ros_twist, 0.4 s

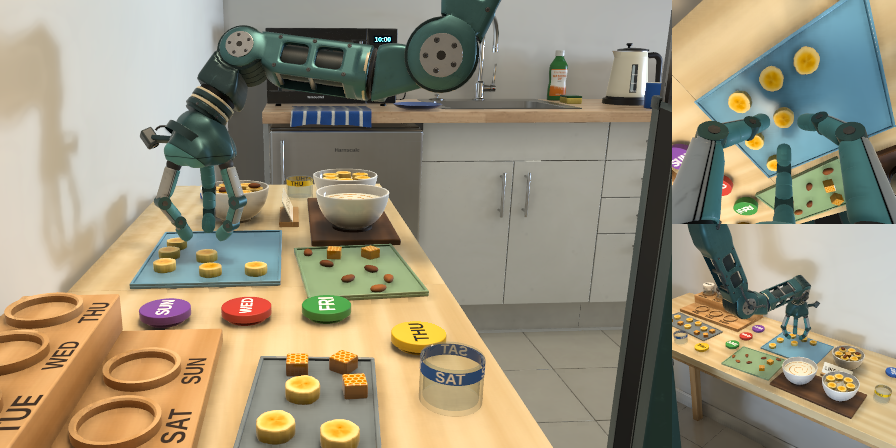R 517 91 873, 0 0 -100, -64 -77 0, 38, tips 0 -27 152, 23 13 152, -24 14 152. Base. Camera 104 850 1109, 27 -93 -26, -96 -28 0

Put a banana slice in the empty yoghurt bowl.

twist: {linear: {x: -0.001, y: -0.001, z: -0.059}, angular: {x: 0.00, y: 0.00, z: 0.00}}
gripper: {position: 0.037}
thumb: {thumb_x: 0.000, thumb_y: 0.003, thumb_z: 0.000}
index: {index_x: 0.000, index_y: 0.000, index_z: 0.000}
middle: {middle_x: 0.002, middle_y: -0.002, middle_z: 0.000}
cmd_vel: {linear: {x: 0.000, y: 0.000}, angular: {z: 0.000}}
